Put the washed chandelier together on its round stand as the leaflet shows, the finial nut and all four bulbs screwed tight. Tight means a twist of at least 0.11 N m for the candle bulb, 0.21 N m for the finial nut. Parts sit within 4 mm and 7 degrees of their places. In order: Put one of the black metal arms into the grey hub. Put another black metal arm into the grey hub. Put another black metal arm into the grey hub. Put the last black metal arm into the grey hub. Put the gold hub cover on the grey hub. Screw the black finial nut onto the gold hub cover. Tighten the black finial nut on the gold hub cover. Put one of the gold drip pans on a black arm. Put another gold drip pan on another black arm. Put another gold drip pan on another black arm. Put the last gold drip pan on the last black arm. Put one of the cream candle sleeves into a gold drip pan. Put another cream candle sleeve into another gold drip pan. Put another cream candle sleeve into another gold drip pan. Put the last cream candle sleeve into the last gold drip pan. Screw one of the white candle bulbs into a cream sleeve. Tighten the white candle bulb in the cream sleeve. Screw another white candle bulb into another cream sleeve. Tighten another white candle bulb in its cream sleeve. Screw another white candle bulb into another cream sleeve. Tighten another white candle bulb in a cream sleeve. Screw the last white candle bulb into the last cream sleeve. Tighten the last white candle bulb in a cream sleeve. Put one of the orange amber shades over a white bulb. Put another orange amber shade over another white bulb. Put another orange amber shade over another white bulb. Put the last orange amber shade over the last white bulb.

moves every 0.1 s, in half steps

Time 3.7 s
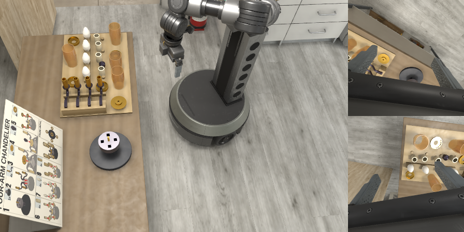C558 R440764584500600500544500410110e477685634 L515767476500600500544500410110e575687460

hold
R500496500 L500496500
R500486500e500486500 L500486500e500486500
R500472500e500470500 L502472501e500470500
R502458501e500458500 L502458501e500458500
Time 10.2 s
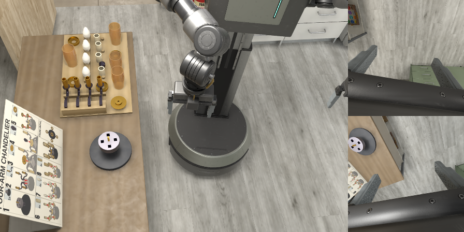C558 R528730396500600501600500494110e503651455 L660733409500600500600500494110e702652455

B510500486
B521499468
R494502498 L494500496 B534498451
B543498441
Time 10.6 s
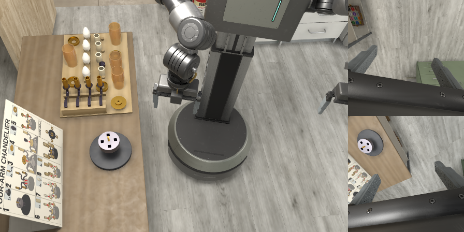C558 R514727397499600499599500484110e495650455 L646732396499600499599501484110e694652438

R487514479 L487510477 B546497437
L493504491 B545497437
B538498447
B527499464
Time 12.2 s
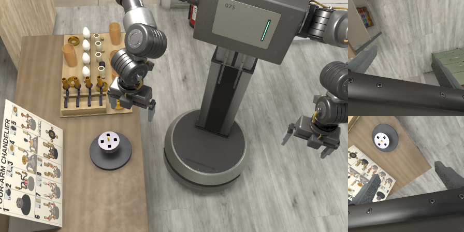C558 R484728394500600500594500466110e476650456 L614733369500600500594500466110e667652399

E478502
E448505
E413509
E384511
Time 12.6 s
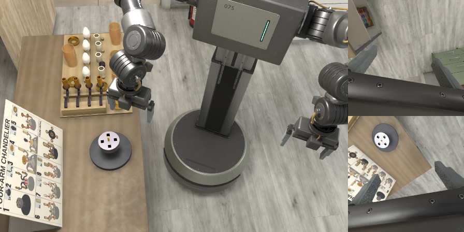C558 R484729394500600500594500466110e476651456 L613733369500600500594500466110e667652399

E367513
E366513
E381512
E410509
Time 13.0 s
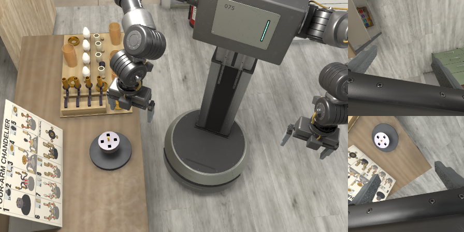C558 R484729394500600500594500466110e476650456 L613733368500600500594500466110e667652399

hold
hold
hold
hold
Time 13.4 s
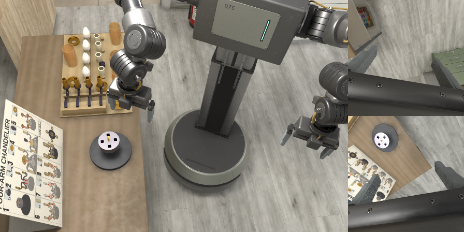C558 R484729394500600500594500466110e476650456 L613733369500600500594500466110e667652399

hold
hold
hold
R500530500500498500500
R500564500500494500460
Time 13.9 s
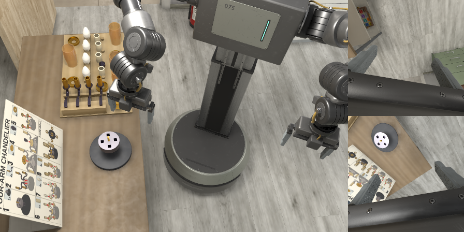C558 R484733394500600500594500467110e475651456 L614733369500600500594500466110e667652399

R499596502500490500460
R497608503500488500460
R493616510500488500460e456574485
R492616518500488500460
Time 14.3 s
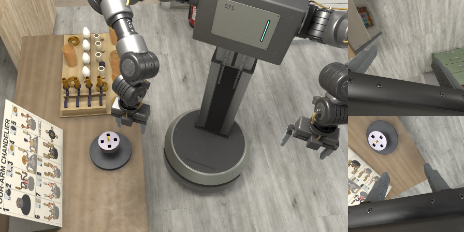C558 R483755395500600500597500474064e468664452 L613733368500600500594500466110e667652399

R488610527498488499460e451580498
R482608536498488499500e449578506
R475604546500490500500e449572516
R469596554500490500500e446572526
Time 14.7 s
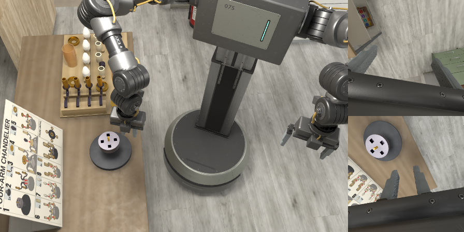C558 R479777403500600500598500482030e458680453 L613733369500600500594500466110e667652399

R464590565500488500500e441568539
R458582573498488499500e444556547
R454572582500488500500
R451562590500488500500
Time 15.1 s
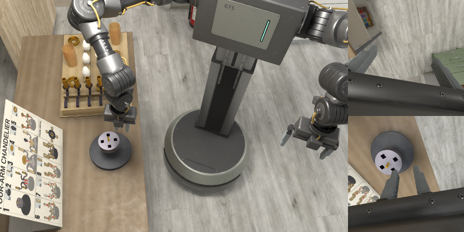C558 R470794418500600500600500491030e446692462 L613733368500600500594500466110e667652399

R450550592500488500500e442542579
R448546595500490500500e442542590
R448540597500490500500e448542595
R448538597500488500500e455544600
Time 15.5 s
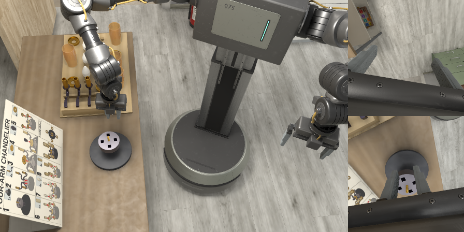C558 R460803438500600500600500499030e435700480 L613733369500600500594500466110e667652399

R446538601500488500500e462538604
R445536598500488500500e467526603
R446536596500488500500e477530606 Le502500501
R448536595500488500500e484530605
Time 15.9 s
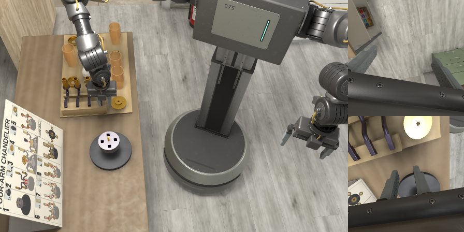C558 R448811458500600500600500508030e428707502 L613733369500600500594500466110e667652399

R458536580500492500500
R466540561500494500500
R479542537
R491540516
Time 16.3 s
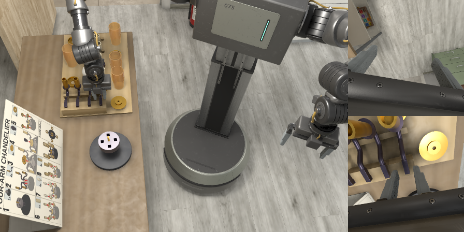C558 R442819469500600500599500512030e427711515 L613732369500600500594500466110e667652399

R499524502
hold
hold
hold
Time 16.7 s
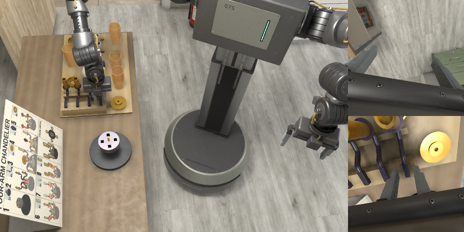C558 R442821469500600500599500512030e427713514 L613733368500600500594500466110e667652399

hold
hold
R499512497
R500524496
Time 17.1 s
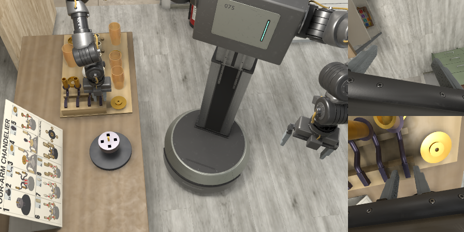C558 R442823469500600500599500512030e427713514 L613733369500600500594500466110e667652399

R502528496
R501524498
R500514500
hold
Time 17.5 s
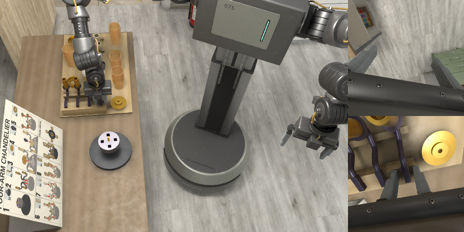C558 R442827469500600500599500512030e427715511 L613733368500600500594500466110e667652399

hold
R500500500500500500470
hold
hold
hold
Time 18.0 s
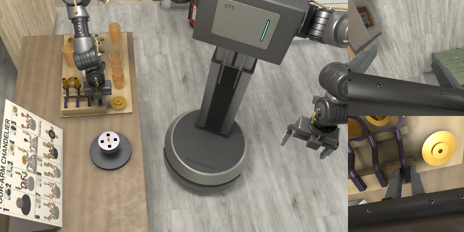C558 R442827469500600500599500512012e427715511 L613733369500600500594500466110e667652399

hold
hold
R500498500
R500486500
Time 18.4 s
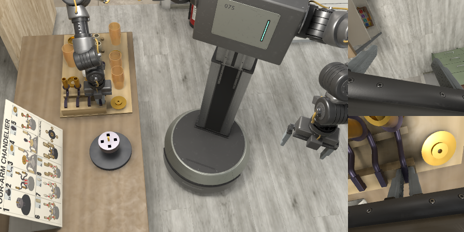C558 R442827469500600500599500512011e427715511 L613733369500600500594500466110e667652399

R500472500
R500464500
R500462500
R500462500
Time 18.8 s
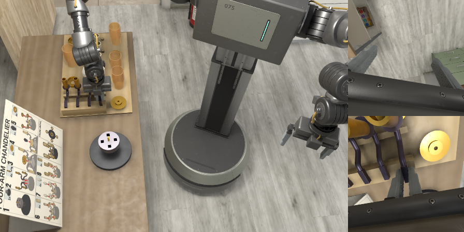C558 R442819469500600500599500512011e427713514 L613733369500600500594500466110e667652399

R500464500
R500478500
hold
hold
hold
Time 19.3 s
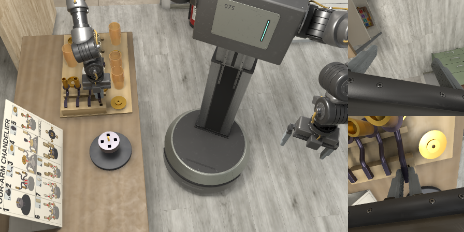C558 R442816469500600500599500512011e427711516 L613733369500600500594500466110e667652399

R499472497
R498448490500496500500
R492442468500478500500
R487454446502456501500
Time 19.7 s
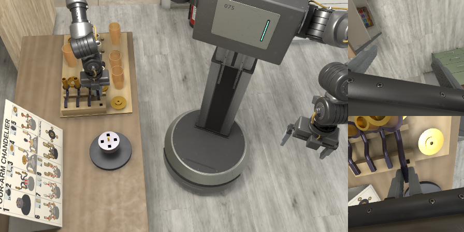C558 R441808466500600499598500517011e427708517 L613733369500600500594500466110e667652399

R482472428502440501500
R483486420500434500500
R488492420500432500500e509486425
R494490421500432500500
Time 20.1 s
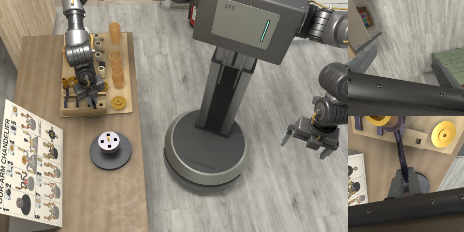C558 R438804451501600500581499559011e428706503 L613733368500600500594500466110e667652399

R501488419499434502500
R509490421500432500500
R513490422500432500500
R516490421500432500500
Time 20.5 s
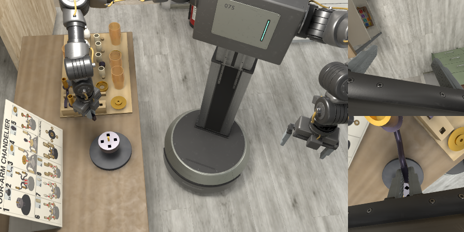C558 R439802434501600500544499590011e432704487 L613733369500600500594500466110e667652399

R520492421499432502500e529484425
R527492426499434502500e536482424
R530494433498438499500
R530502443498446499500
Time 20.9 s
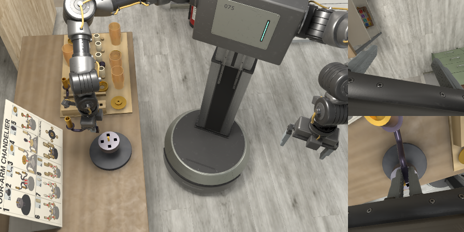C558 R444801419501600500498500600011e439701472 L613733368500600500594500466110e667652399

R518516464500468500500
R508528482499488502500
R502528495
R500522500
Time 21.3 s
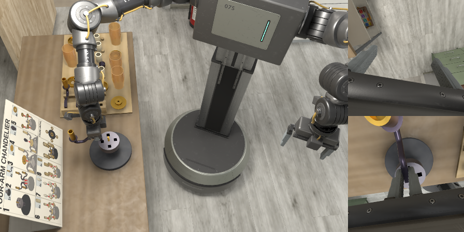C558 R447805413501600500483500599011e442704466 L613733368500600500594500466110e667652399

R499512502
R502508501
R502506501
hold
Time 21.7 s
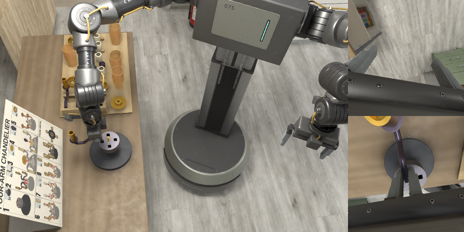C558 R447808414501600500484500599011e443706466 L613733369500600500594500466110e667652399

hold
hold
hold
R501502503
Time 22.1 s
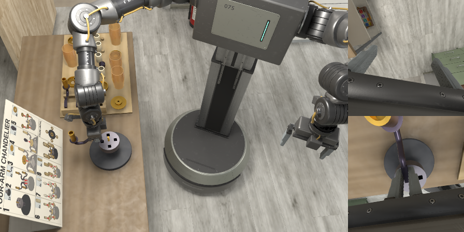C558 R447808414501600500484500599011e442706466 L613733369500600500594500466110e667652399

R503506503
R503510503
R504508502
R502508501
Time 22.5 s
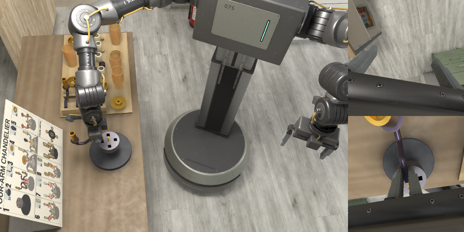C558 R447810414501600500484500599011e442707466 L613733368500600500594500466110e667652399

R500510500
R499510502
R499510502
R499510502
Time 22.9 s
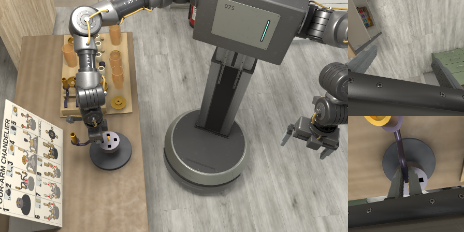C558 R447812414501600500484500599011e443708465 L613733368500600500594500466110e667652399

R499510502
R499510502
R499510502
R499510502
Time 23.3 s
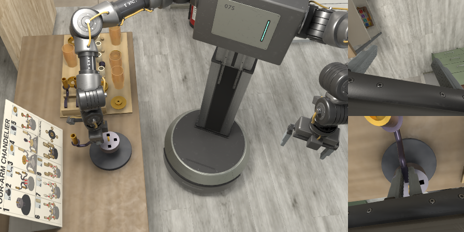C558 R447814414501600500484500599011e443710465 L613733368500600500594500466110e667652399

R499510502
hold
hold
hold
R499500502500500500515
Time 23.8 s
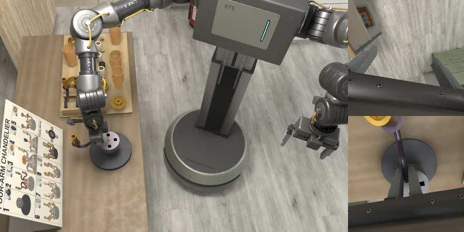C558 R447815414501600500484500599011e443711465 L613733368500600500594500466110e667652399

hold
hold
hold
R500484500
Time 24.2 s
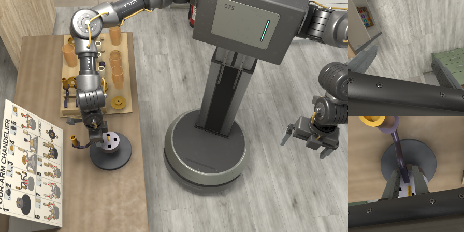C558 R447815414501600500484500599026e443711465 L613733369500600500594500466110e667652399

R501458503
R495440515500492500504
R486440540500478500500e475448541
R481460562500460500500e467460558
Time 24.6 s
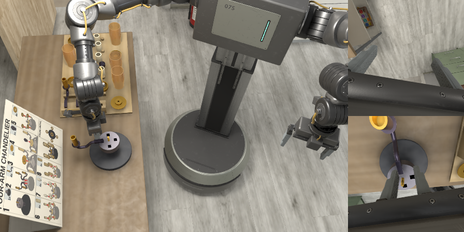C558 R445804419501600500473500596030e440703470 L613733368500600500594500466110e667652399

R477490575500444500500e465492568
R473512580500434500500e465510572
R471520579500432500500e469520574
R474522576500432500500e472514571
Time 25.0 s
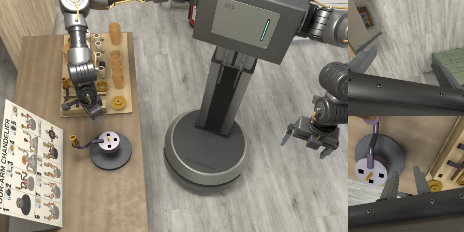C558 R440806435501600500433501575030e433703485 L613733369500600500594500466110e667652399

R475524579500430500500e475522574
R475520579500430500500e482518575
R474520583500430500500e480518574
R474520578500432500500e488516576
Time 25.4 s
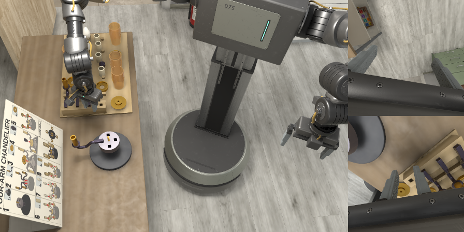C558 R435811452501600500406501533030e428707500 L613733369500600500594500466110e667652399

R474522578500432500500e490518577
R476524573499436502500e493512565
R481528562499446502500e497514551
R486534542500464500500e499520530
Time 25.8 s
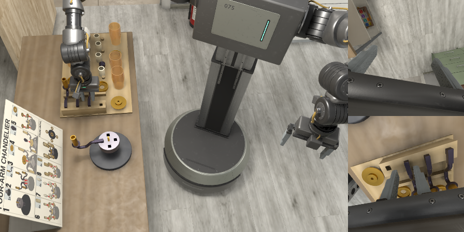C558 R430816466500600500400500492030e427710514 L613732369500600500594500466110e667652399

R492538523e501520513
R498530505500496500500e501514498
Re501508494
R501504498
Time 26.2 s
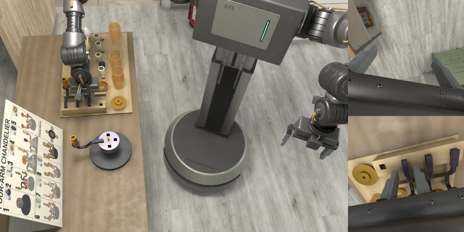C558 R430821467500600500401500488030e427713515 L613733368500600500594500466110e667652399

hold
hold
R501510503
R501524503
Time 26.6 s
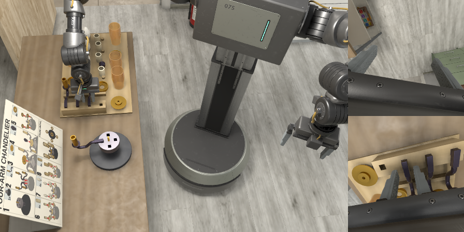C558 R430823468500600500401500488030e427713515 L613733369500600500594500466110e667652399

R501530503
R500524500
R502512501
R502504501
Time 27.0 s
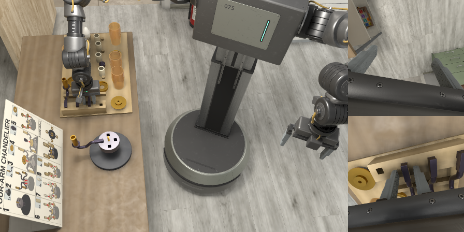C558 R430827468500600500401500488030e427716513 L613733368500600500594500466110e667652399

hold
R500500500500500500470
hold
hold
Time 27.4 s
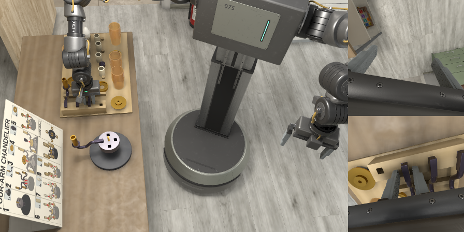C558 R430827468500600500401500488019e427716513 L613733369500600500594500466110e667652399

hold
hold
hold
R502498501
R502486501
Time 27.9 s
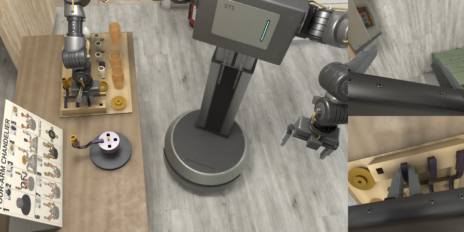C558 R430827468500600500401500488011e427715513 L613733369500600500594500466110e667652399

R502472501
R502462501
R502462501
R501462498
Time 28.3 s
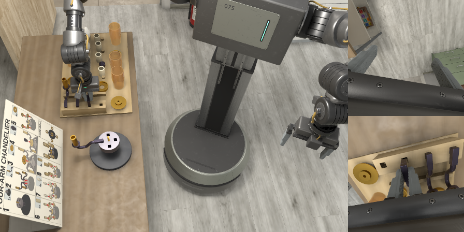C558 R430819468500600500401500488011e427713516 L613733369500600500594500466110e667652399

R501466498
R500476500
hold
hold
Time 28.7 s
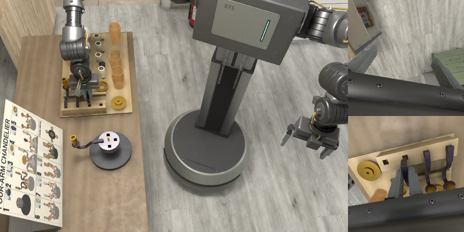C558 R430815468500600500401500488011e427711518 L613733369500600500594500466110e667652399

hold
R509476495500506500500
R521456488500516500500
R545450472500536500500
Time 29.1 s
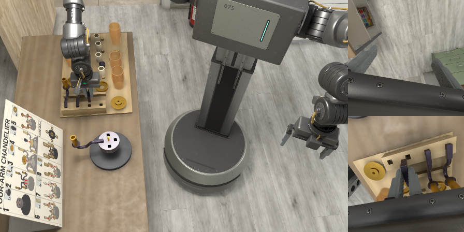C558 R433810466500600500400500496011e427710519 L613733369500600500594500466110e667652399

R569458459502554501500
R579462446502564501500e502484433
R576464438502568501500
R566462431500568500500
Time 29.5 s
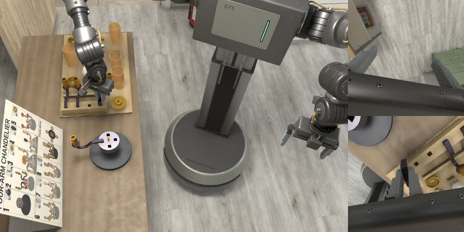C558 R448802454499600500409499541011e427707507 L613733368500600500594500466110e667653399

R561462429500568500500
R557462427500568500500
R554464423500568500500e525474410
R550464419500568500500e529464412
